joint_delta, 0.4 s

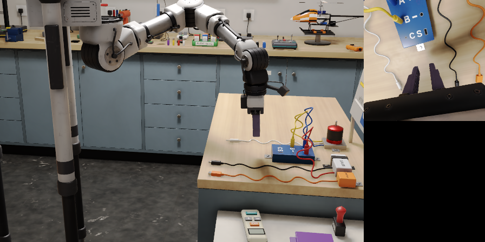R joints -34 108 103 111 -99 -70 -55, 694 -156 85, 8 0 -100, -33 -94 -2, 23. Torso joints 670. Camera 235 -1492 582, 16 94 -32, 99 -17 1

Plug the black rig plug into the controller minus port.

R622444526398297327537500
